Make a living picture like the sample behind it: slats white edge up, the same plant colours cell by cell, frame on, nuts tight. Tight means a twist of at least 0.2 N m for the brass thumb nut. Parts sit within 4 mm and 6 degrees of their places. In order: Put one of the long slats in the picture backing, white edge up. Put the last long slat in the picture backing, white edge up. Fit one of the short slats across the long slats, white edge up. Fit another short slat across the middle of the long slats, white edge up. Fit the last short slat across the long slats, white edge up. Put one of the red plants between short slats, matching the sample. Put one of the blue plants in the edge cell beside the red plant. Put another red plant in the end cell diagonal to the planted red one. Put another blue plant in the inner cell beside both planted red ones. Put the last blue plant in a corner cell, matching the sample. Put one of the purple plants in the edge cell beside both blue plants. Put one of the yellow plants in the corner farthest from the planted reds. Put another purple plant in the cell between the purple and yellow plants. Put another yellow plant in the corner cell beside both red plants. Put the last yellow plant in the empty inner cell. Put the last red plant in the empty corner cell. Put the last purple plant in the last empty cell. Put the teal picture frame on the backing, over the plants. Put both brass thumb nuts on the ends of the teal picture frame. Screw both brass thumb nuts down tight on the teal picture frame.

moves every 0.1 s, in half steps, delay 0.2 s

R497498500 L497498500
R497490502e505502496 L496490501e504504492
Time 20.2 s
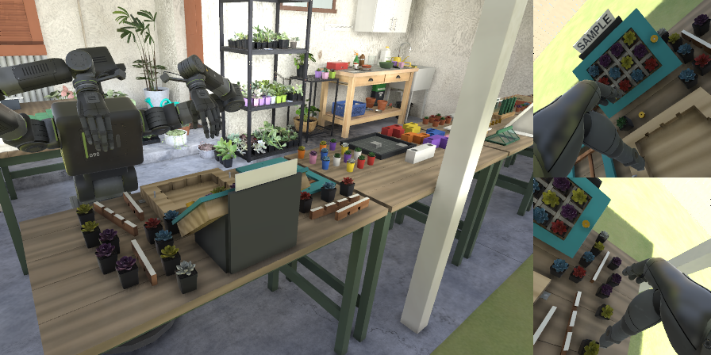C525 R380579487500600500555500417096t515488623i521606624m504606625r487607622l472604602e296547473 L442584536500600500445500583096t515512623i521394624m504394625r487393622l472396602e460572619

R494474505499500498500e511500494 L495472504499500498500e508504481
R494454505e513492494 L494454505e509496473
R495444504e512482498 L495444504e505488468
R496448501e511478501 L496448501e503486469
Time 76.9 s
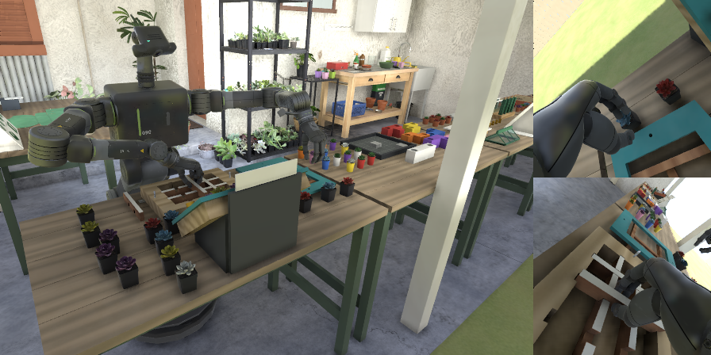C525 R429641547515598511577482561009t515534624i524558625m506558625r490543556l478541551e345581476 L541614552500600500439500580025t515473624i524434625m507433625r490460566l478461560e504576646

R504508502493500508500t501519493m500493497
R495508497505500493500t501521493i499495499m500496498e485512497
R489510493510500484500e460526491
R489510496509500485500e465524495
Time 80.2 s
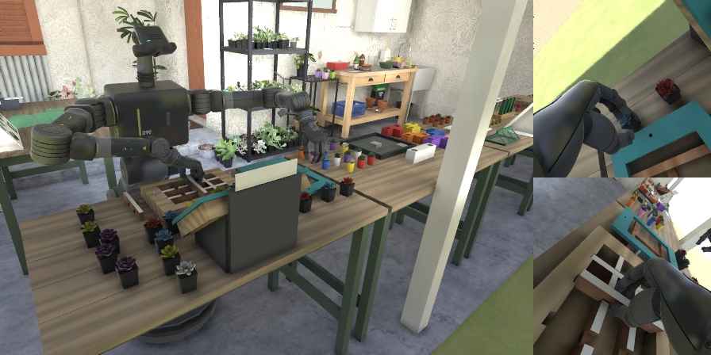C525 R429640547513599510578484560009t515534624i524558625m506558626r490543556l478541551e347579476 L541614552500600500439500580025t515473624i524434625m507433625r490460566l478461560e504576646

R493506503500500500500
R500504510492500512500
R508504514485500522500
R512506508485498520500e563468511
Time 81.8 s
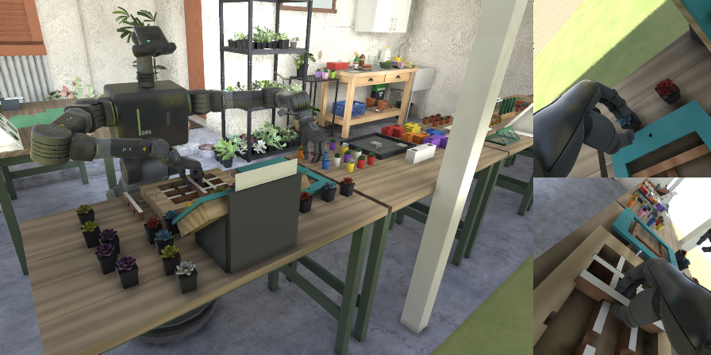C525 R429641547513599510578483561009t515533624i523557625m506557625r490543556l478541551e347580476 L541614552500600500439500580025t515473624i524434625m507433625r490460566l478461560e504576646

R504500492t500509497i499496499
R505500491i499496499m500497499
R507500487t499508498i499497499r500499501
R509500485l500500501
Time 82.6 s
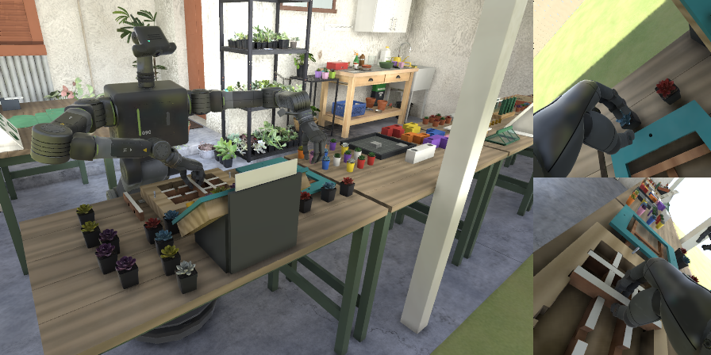C525 R431641545512599510578484561010t516533624i524559626m507559626r490542557l478541552e348579476 L541614552500600500439500580025t515473624i524434625m507433625r490460566l478461560e504576646

Rt498507498
Rt498508498i500496499m500496498r500499501l500499501
R498500501497500500500t499514496i499493498m499493497
R497502502494500499500t500519493i498491496m499491495r500500499l500500499
R497506502
R497508502t500520493i498490497m499491496
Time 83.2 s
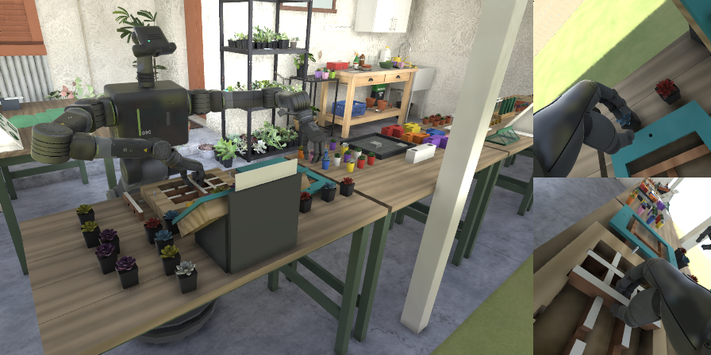C525 R431641544512599509578485561010t515534624i524558626m507558626r490542558l478540553e348579476 L541614552500600500439500580025t515473624i524434625m507433625r490460566l478461560e504576646

R497506502r499501499l500501499
Ri499490497
R497500500
hold
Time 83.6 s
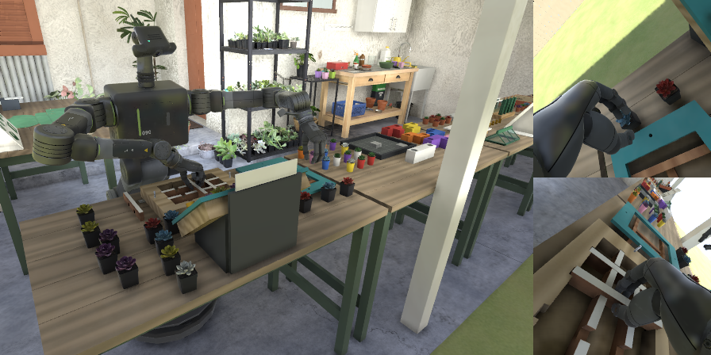C525 R431643545513599507578486561009t515534624i523558626m506558626r490543557l478541551e349580476 L541614552500600500439500580025t515473624i524434625m507433625r490460566l478461560e504576646

hold
hold
R498508501
R498516501
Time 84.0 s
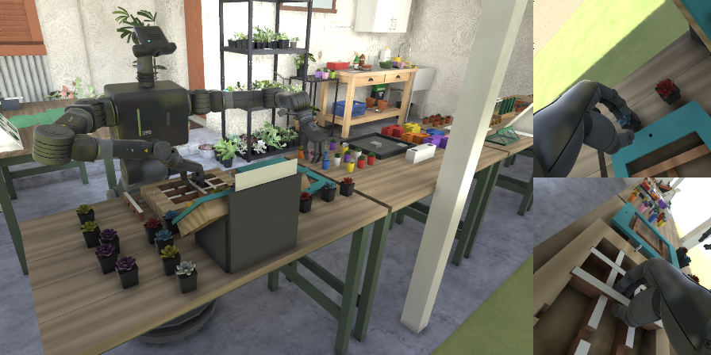C525 R431643545513599507578486561009t515534624i524558626m506558626r489543557l478542551e348580476 L541614552500600500439500580025t515473624i524434625m507433625r490460566l478461560e504576646

R497514500
hold
R497502500
hold
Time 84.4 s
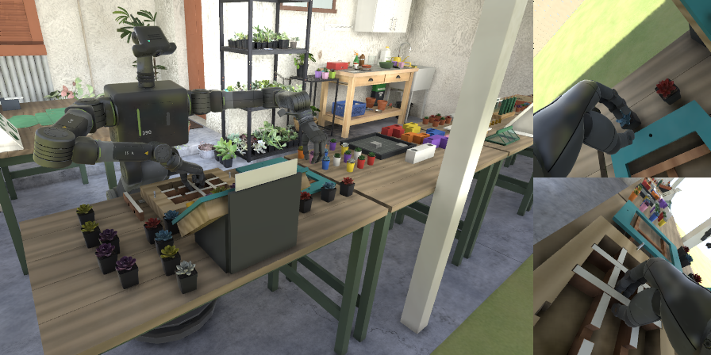C525 R431645545513599507578485561009t515534624i524558626m506558626r489543557l478542551e349582476 L541614552500600500439500580025t515473624i524434625m507433625r490460566l478461560e504576646

hold
Rt500510497i499495498m500495498
Rt500499500i500499500m500499500
Ri500501500m500501500
R497498500t500499500i500502500m500502500
R497480500t500499500i500502500m500502500e503480500
R496456498t500498500i500503500m500503500
R483436488498500501500t500493500i500507500m500507500r500500502l501498502
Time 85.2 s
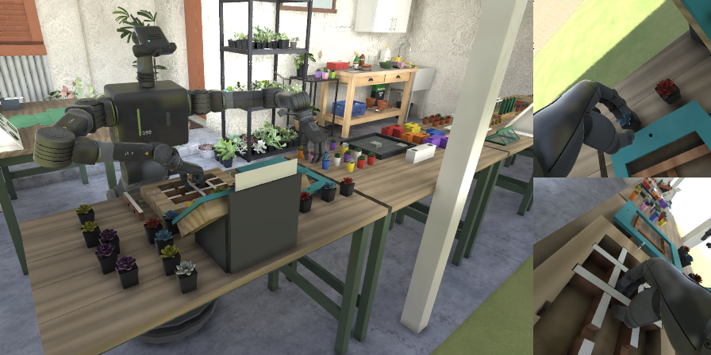C525 R431645545512599507578486561013t515532624i524560626m506559626r489543557l478542551e349582476 L541614552500600500439500580025t515473624i524434625m507433625r490460566l478461560e504576646

R463430473498500504500t500495500m500506499r500498506l500499502
R438444455497500505500r500499504l501498505
R421466440497500505500l500500504
R409484432497500505500t501500500r501498504l501499503
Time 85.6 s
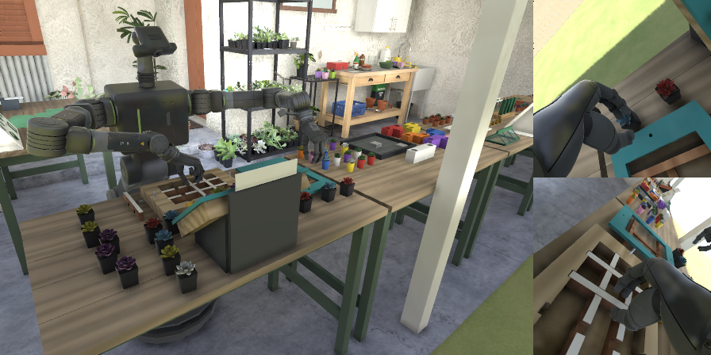C525 R426633541511599506578487561025t514527624i524567626m506566626r490542560l478540553e339571476 L541614552500600500439500580025t515473624i524434625m507433625r490460566l478461560e504576646

R408490430497500505500l500500502e377500516
R408492430498500507500
R411492430498502507500r500500502l500500502
R410494429496502508500i500499500
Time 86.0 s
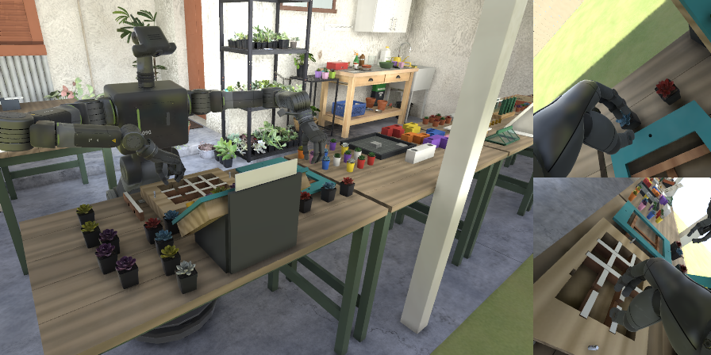C525 R411630529508600504579491561026t515526624i524567626m506567625r490540564l478539557e320571477 L541614552500600500439500580025t515473624i524434625m507433625r490460566l478461560e504576646

R410494429495500507500
R410492429495500507500l501500501
R412492432498500507500
R424494440498500507500
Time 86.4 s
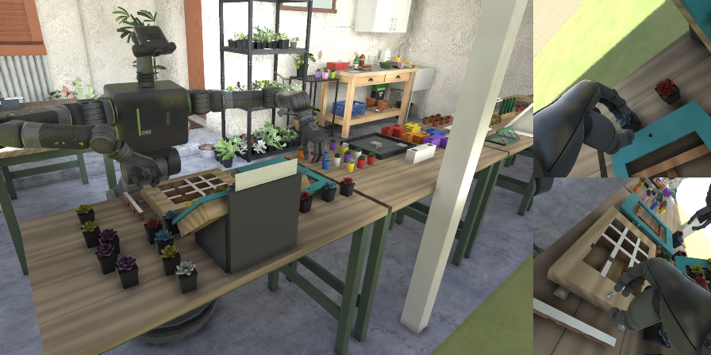C525 R391628513504600502579496561025t515526624i524567626m506567625r490540566l478539559e293575488 L541614552500600500439500580025t515473624i524434625m507433625r490460566l478461560e504576646

R441496452
R465498472
hold
hold
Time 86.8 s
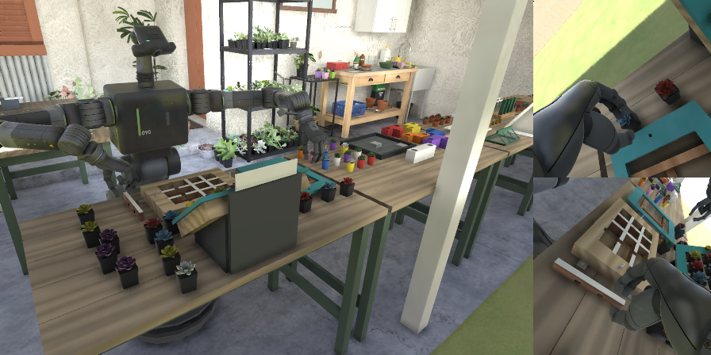C525 R378627503501600501579499561025t515526624i524566626m506567625r490540566l479539559e283576494 L541614552500600500439500580025t515473624i524434625m507433625r490460566l478461560e504576646

hold
hold
R500498500
R502498499
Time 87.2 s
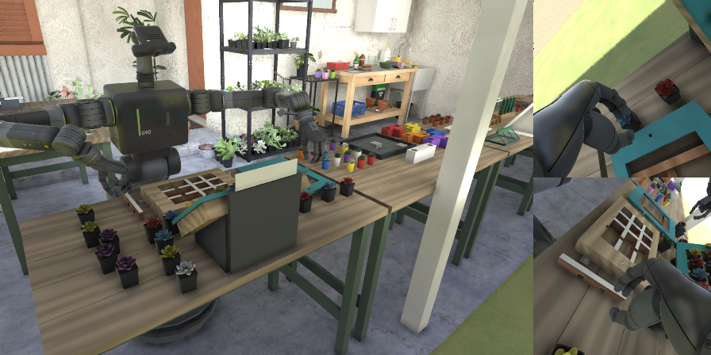C525 R376627502501600500579499561025t515526624i524566626m506567625r490540566l479539559e282577495 L541614552500600500439500580025t515473624i524434625m507433625r490460566l478461560e504576646

hold
R500500500
hold
hold
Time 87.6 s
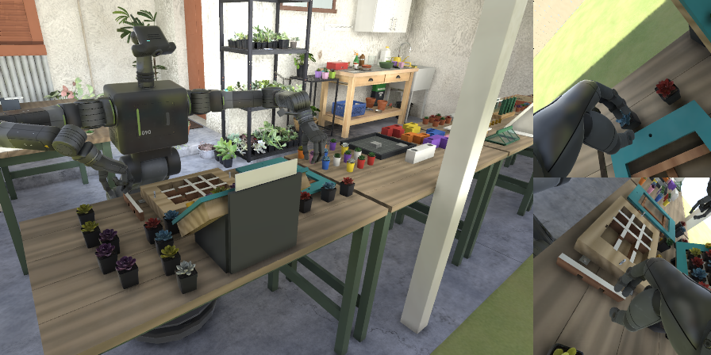C525 R376627501501600500579499561025t515526624i524566626m506567625r490540566l479539559e283576495 L541614552500600500439500580025t515473624i524434625m507433625r490460566l478461560e504576646

hold
B497504500
B490513500
B481525500
B476531500
B478529501
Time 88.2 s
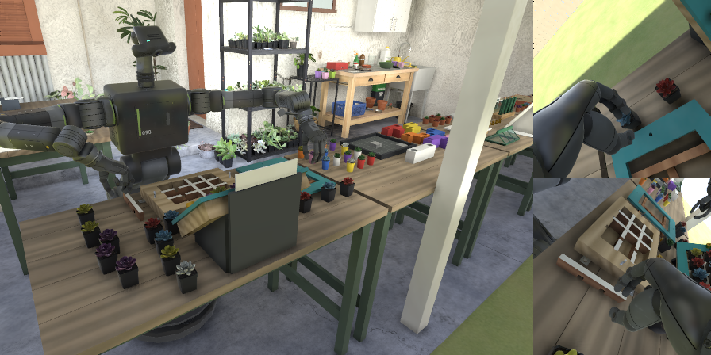C525 R377628504501600501580499561025t515526624i524566626m506567625r490540566l479539559e284577501 L541614554500600501440500580025t515473624i524434625m507433625r490460566l478461560e505576652

R501498502498500501500 B486519501
hold
hold
R494504487
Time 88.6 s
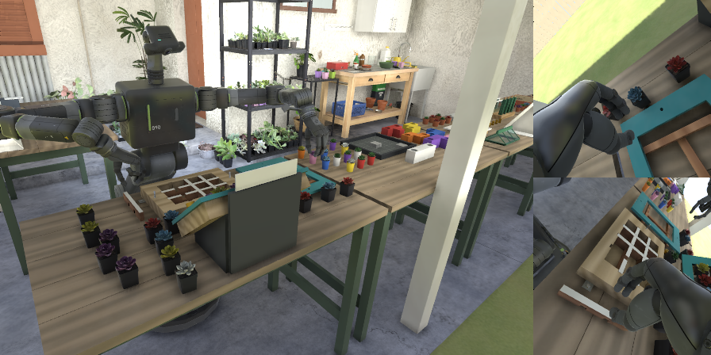C525 R381626520500600499579500561025t515526624i524566626m506567625r490540566l479539559e287576511 L546613571500600499439501579025t515473624i524434625m507433625r490460566l478461560e508576663

hold
hold
hold
hold
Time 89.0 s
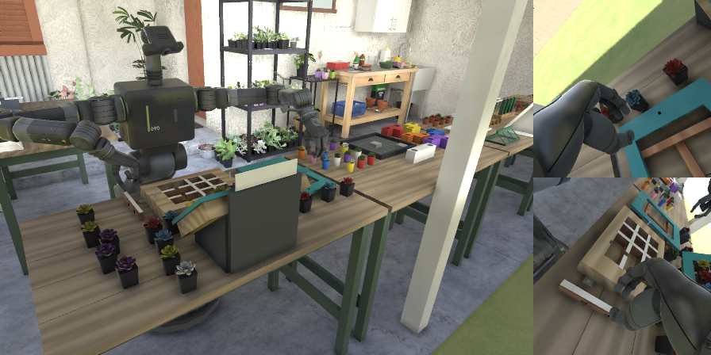C525 R381628516500600500579500561025t515526624i524566626m506567625r490540566l479539559e287576510 L545614567500600500439500580025t515473624i524434625m507433625r490460566l478461560e508576662

hold
hold
R497518500
R497538500
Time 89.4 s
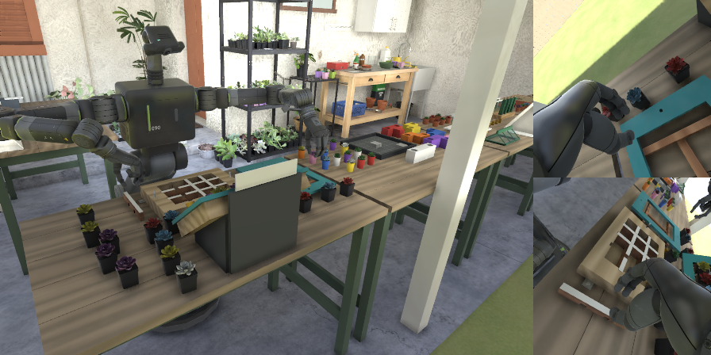C525 R381627517500600500579500561025t515526624i524566626m506567625r490540566l479539559e287576510 L545614568500600500439500579025t515473624i524434625m507433625r490460566l478461560e508576662

R497552500
R499556498
R499558498
R499554498
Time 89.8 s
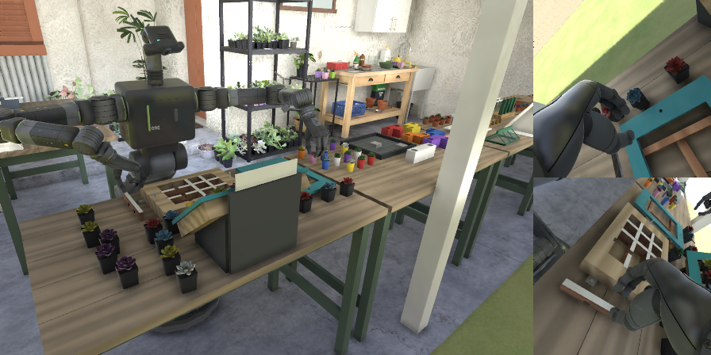C525 R381634517500600500579500561025t515526624i524566626m506567625r490540566l479539559e288578510 L545614568500600500439500579025t515473624i524434625m507433625r490460566l478461560e508576662

R498546501
R498536501
R498518501
R500506500
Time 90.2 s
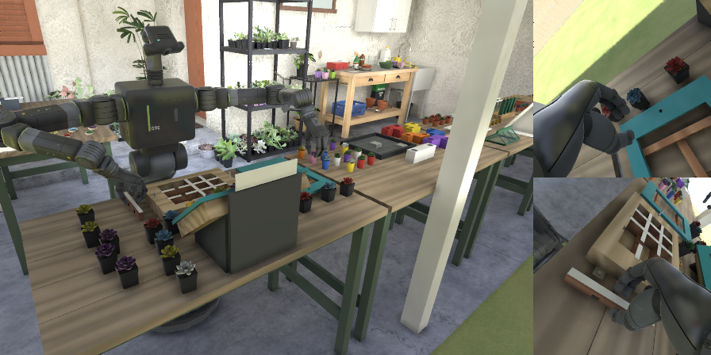C525 R381645517500600500579500561025t515526624i524566626m506567625r490540566l479539559e289580509 L545614568500600500439500579025t515473624i524434625m507433625r490460566l478461560e508576662

hold
hold
hold
R498498501500502500500t500505500i500493500m501495500
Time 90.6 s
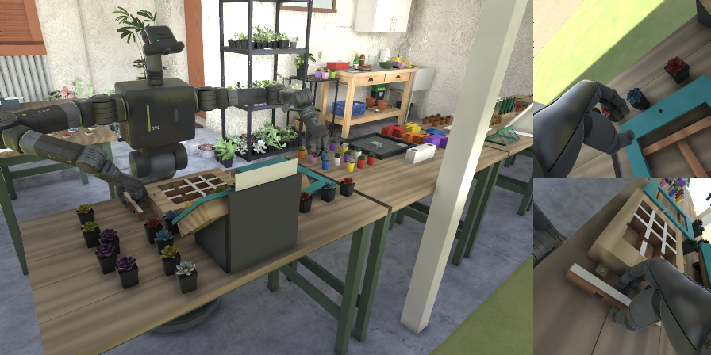C525 R381648517500600500579500561025t515526624i524566626m506567625r490540566l479539559e289581509 L545614568500600500439500579025t515473624i524434625m507433625r490460566l478461560e508576662

hold
Rt500505500i500493499m500495500
Rt500505500i500493499m500495500
Rt500505500i500494500m500495500
Rt499500500i499500500m500495500
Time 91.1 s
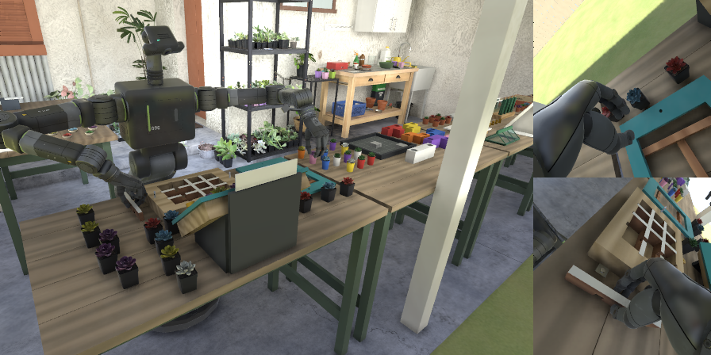C525 R381648517500600500580500560013t515532625i524559626m506561625r490540566l479539559e289580509 L545614568500600500439500579025t515473624i524434625m507433625r490460566l478461560e508576662

Rt500499499
Rt501509497i499494498m500497498r500501499l500500499
Rt502518495i499491497m499495497r500500497l500500497
R499496498t502522493i498489496m499493496
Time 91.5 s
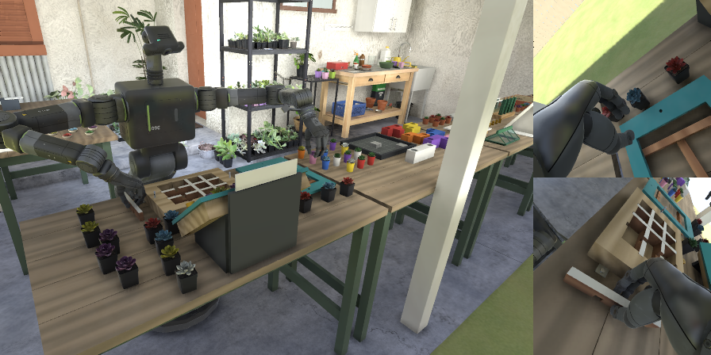C525 R381648517500600500580500560012t515531625i523558626m506558626r490540566l479539559e289580509 L545614568500600500439500579025t515473624i524434625m507433625r490460566l478461560e508576662

R497480500m499492496r500500497
R498458501500500497500i498489496r500500497l501500498
R501430502503500495500i498489496l501501498
R505410503507500492500r500500497l500501498
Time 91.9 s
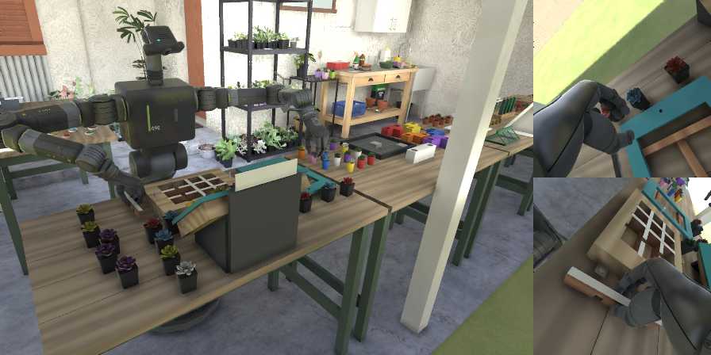C525 R380645517500600500580500560009t515534624i524557626m506558625r491540563l479539557e289580509 L545614568500600500439500579025t515473624i524434625m507433625r490460566l478461560e508576662

R528412513508500491500r500500497l500500498
R555428528508498491500e532480472
R581454538508498491500r499501498l500500498
R593474543507500489500
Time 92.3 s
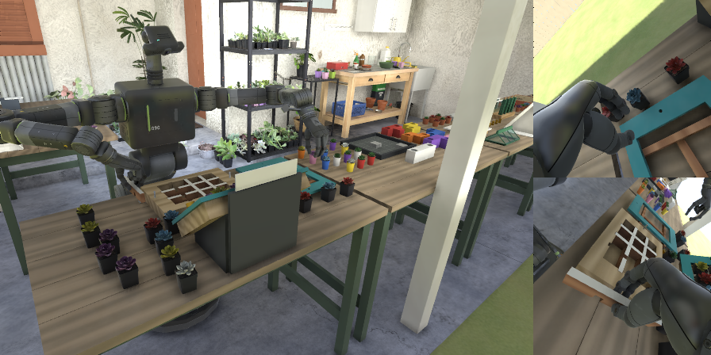C525 R384629519506600504580493560009t515534624i524557626m506558625r491540559l479540554e287578511 L545613568500600500439500579025t515473624i524434625m507433625r490460566l478461560e508576662

R596492546508500488500
R596500546508500488500r500501499l500501499
R595508545507500489500e590498459
R588518543507502489500e586502467
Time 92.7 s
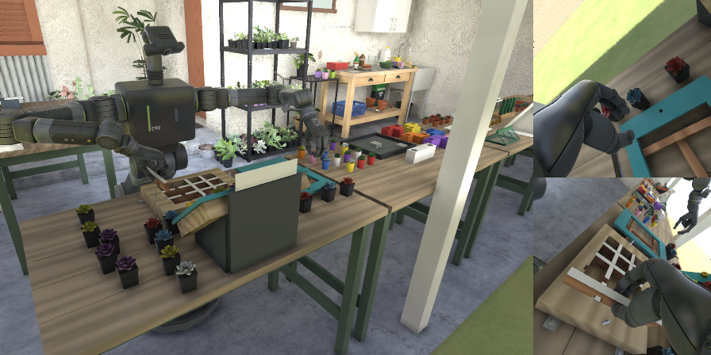C525 R403625528512599510578484560009t515534624i524557626m506558625r490541558l479540552e301575501 L545614568500600500439500579025t515473624i524434625m507433625r490460566l478461560e508576662

R557534529505502491500r500501499l500501499e556514481
R524544514505500493500e524524491
R504534502
R497512500500500497500
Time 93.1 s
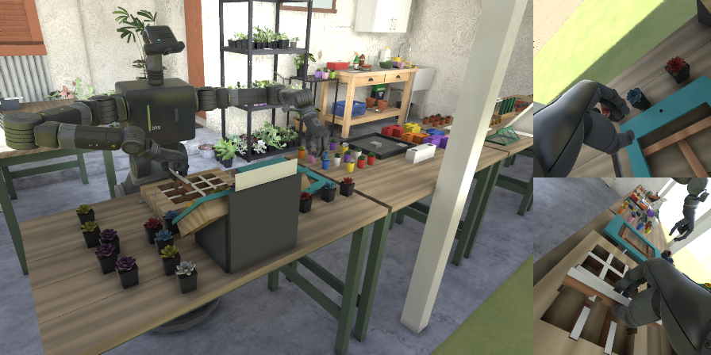C525 R419631535518597514577477559009t515534624i524557626m506558625r490542556l478542551e318578494 L546614568500600500439500579025t515473624i524434625m507433625r490460566l478461560e508576662

hold
hold
hold
R500506500503506500500
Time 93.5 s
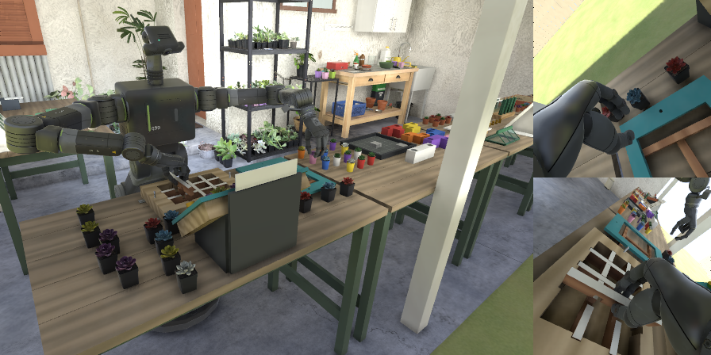C525 R419633535519597515577476559009t515534624i524557626m506558625r490542556l478542551e318579494 L545614568500600500439500579025t515473624i524434625m507433625r490460566l478461560e508576662

R500512500506510501500
R500512500
R497510500502502499500t504519494i497488496r500501499
R497510500
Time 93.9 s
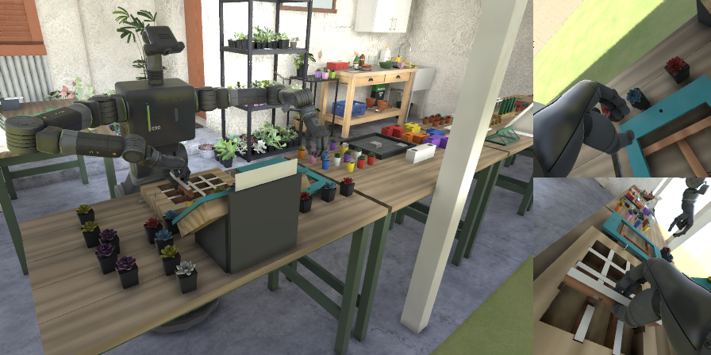C525 R419635535519597516580475555009t515534624i524557626m506558625r490542556l478542551e318580494 L545614568500600500439500579025t515473624i524434625m507433625r490460566l478461560e508576662

R497510500
R495506497
R491504495
R487502493
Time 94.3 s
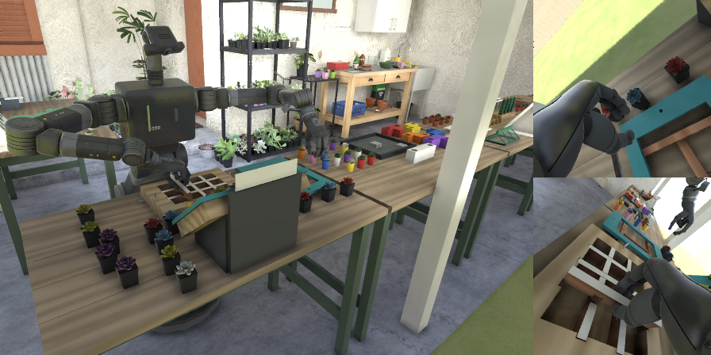C525 R419637535520597516580474555009t515534625i523557626m506558625r490543556l478542551e318581494 L545614568500600500439500579025t515473624i524434625m507433625r490460566l478461560e508576662

R488502494498500501500
R496500501493500511500
R504502505485500522500
R507504509478500527500
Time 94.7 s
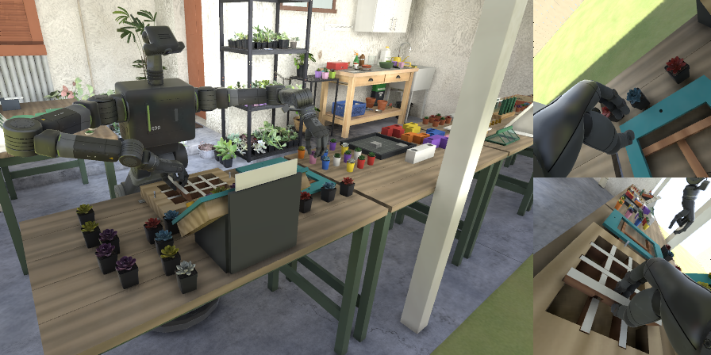C525 R417637534519597516580475555009t515534625i523557626m506558625r490543556l478542551e316581495 L545614568500600500439500579025t515473624i524434625m507433625r490460566l478461560e508576662

R509506508478500527500e570450488
R504502505485500517500
hold
hold
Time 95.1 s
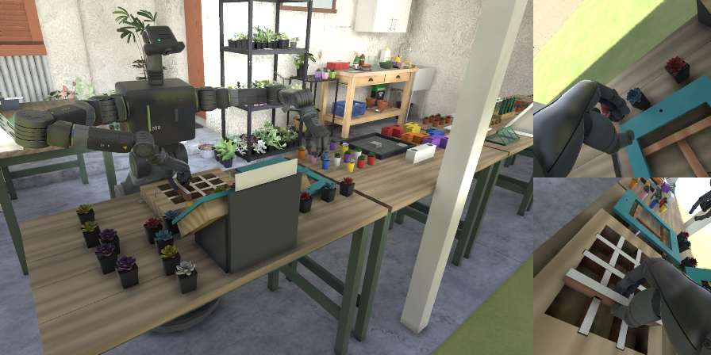C525 R419639535502600503582497557009t515534625i523557626m506558625r490543556l478542551e327574492 L546614568500600500439500579025t515473624i524434625m507433625r490460566l478461560e508576662

hold
hold
R494508499503500498500
R493516501503500495500
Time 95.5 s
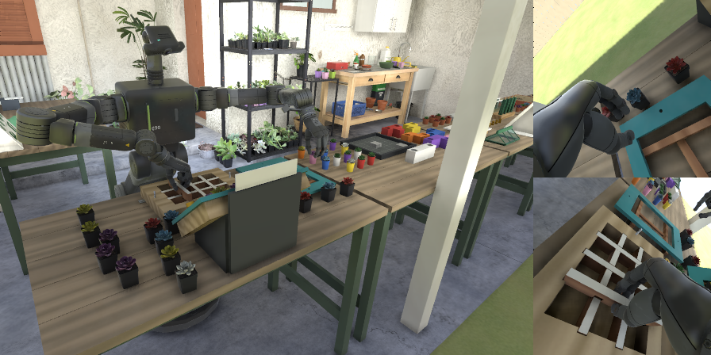C525 R419639535501600502582498557009t515534625i523557626m506558625r490543556l478542551e329572492 L545614568500600500439500580025t515473624i524434625m507433625r490460566l478461560e508576662

R495514497503502495500
R499508496500500500500t503519493i498487494
R506504501492500512500
R511504507485500522500
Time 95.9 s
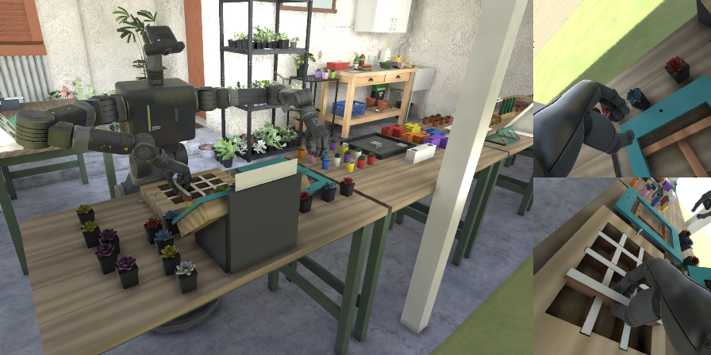C525 R419641535503600504582495557009t515534624i523557626m506558625r490543556l478542551e328574492 L545614568500600500439500579025t515473624i524434625m507433625r490460566l478461560e508576662

R506502508487500518500
R499500506495500507500
R493500501505500491500i498489496m500494497
R489500496512500483500
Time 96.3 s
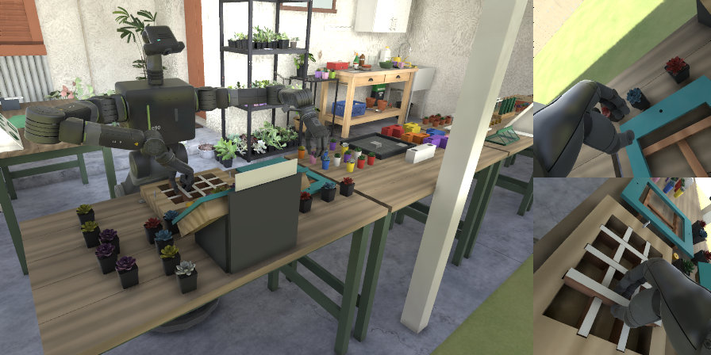C525 R420642535492600496582509556009t515532625i524555625m506557625r490543556l478542551e336570492 L546614568500600500439500580025t515473624i524434625m507433625r490460566l478461560e508576662

R491500495512500486500
R495498497505500493500
Ri496487495
hold
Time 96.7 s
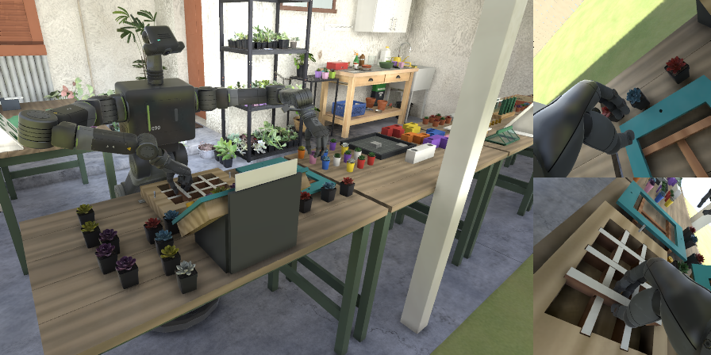C525 R419642535500600502582498557009t515533624i525557626m506558625r490543556l478542551e330574492 L545614568500600500439500579025t515473624i524434625m507433625r490460566l478461560e508576662

hold
hold
R497512500e504498499
R497522500
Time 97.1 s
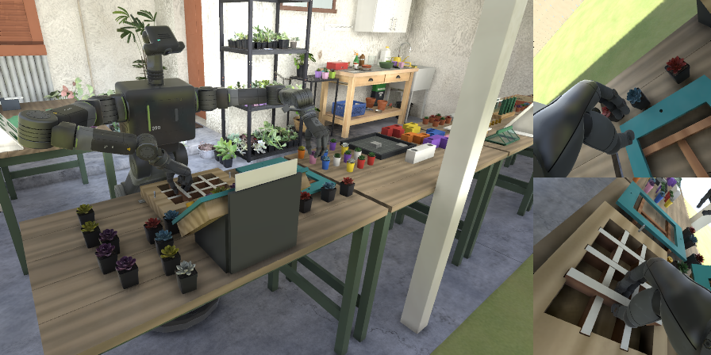C525 R419642535500600502582498557009t515533624i523557626m506558625r490543556l478542551e330574492 L546614568500600500439500579025t515473624i524434625m507433625r490460566l478461560e508576662

R497518500
R497506500
hold
hold
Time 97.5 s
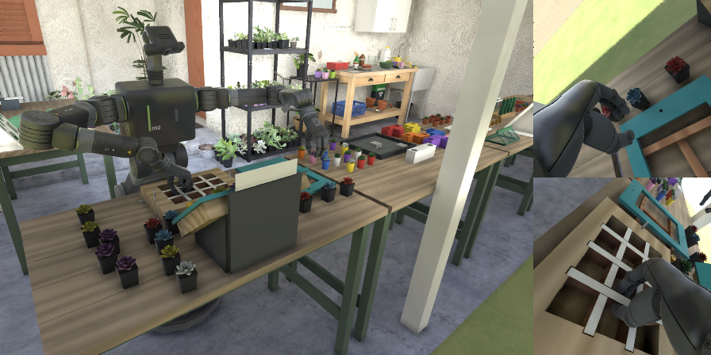C525 R419645535500600502582498557009t515534624i523557626m506558625r490543556l478542551e331574492 L545614568500600500439500579025t515473624i524434625m507433625r490460566l478461560e508576662

Rt502510498i499493498m500496499 L492504481500510500500t500506500i500494500m500494500
Rt501500500i500499500m500499500 L486512457500522500500t500511500i500488500m500488500
Rt500499500i500501500m500501500 L480520434500532500500t500516500i500484500m500484500
R497496500t500499499i500501499m500502499 L477524423500538500500t500514500i500486500m500486500
R497478500500502500500t500498499i499502499m500502499 L476526419499540498500
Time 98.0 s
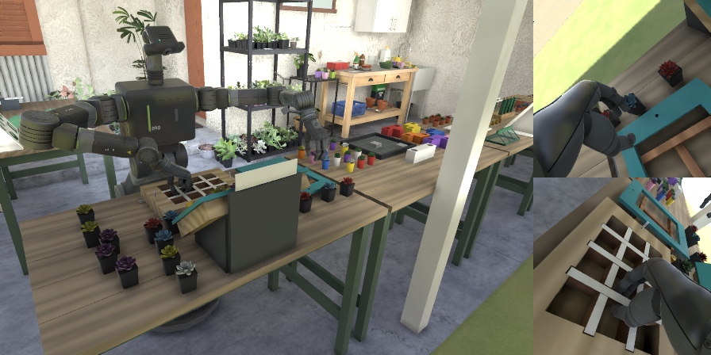C525 R419645535500600502582498557011t515532625i523558626m507559626r490543556l478542551e331575492 L544616563500600500447500585040t515481624i524425625m507425625r490460566l478461560e509576659

R496456498500506500500t500497500i499502500m500503500 L476526419499542498500
R489446480500516500500t500494500i500509500m500506500r500499504l501498502 L476524419499542498500
R480450459500528500500t500496500i501507500l500499503 L475524420500540500500
R473460437500538500500t500498500r500498507l501498506 L475524418500540500500
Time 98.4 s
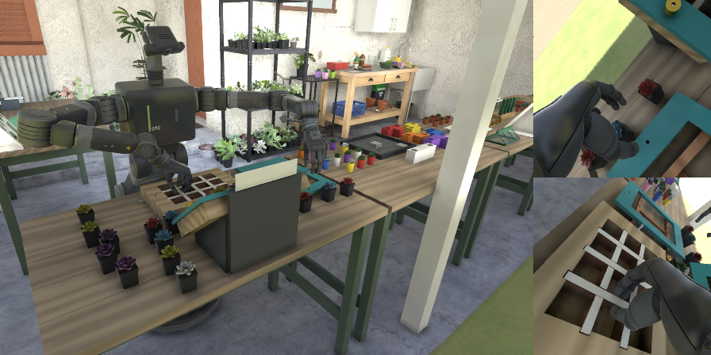C525 R419640534500600502584499554016t515530624i522561626m507562625r490543556l478542551e329573492 L540621546500600500473500596063t515492624i524414625m507414625r490460566l478461560e511578646

R469470425499540498500r500499504l500499504e433486518 L476526422500540500500e489512409
R466476419500542500500e437492520 L479522432499536498500
R465476418500540500500r500500502l500500502e441494522 L484516448499528498500
R468476418498540501500 L492508471
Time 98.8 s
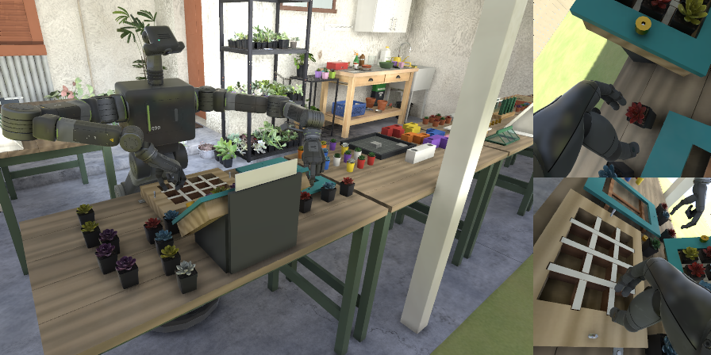C525 R414633521501600502595498531025t515527624i523567626m507566625r490541562l478540556e318569495 L536627530499600501501499600063t515492624i524414625m507414625r490460566l478461560e510582628

R468474415497540500500r500500502
R466478419498540501500r500500502l500500501 L498500501
R467478417498542501500 L500498503500500500500
R469476420498542501500l500500501
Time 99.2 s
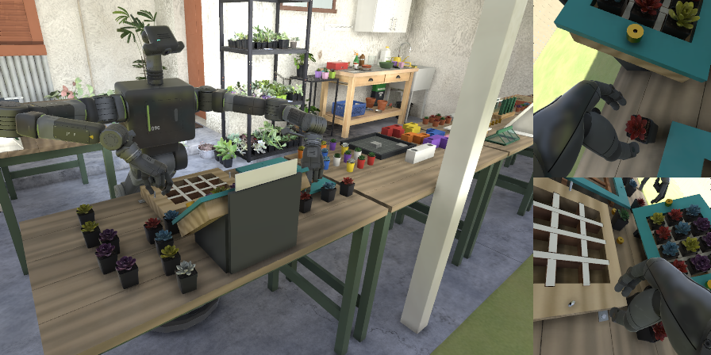C525 R406628502501600501600499500025t515527624i523567626m507566625r490541565l478540558e304569500 L534629524500600500510500599063t515492624i524414625m507414625r490460566l478461560e508583619

R468478418500540500500
R468476418500540500500
R468476418498540501500l501499501e485494507
R468476418498540501500e493492508
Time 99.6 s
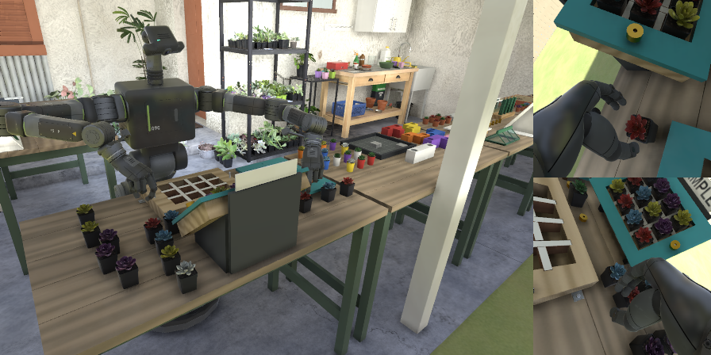C525 R401624487501600501597499475025t515527624i523567626m507566625r490541566l478540559e300569502 L534629524500600500510500599063t515492624i524414625m507414625r490460566l478461560e508583619

R468476418498540501500e497490505
R465478418498542501500
R468476418498542501500
R468476418500540500500
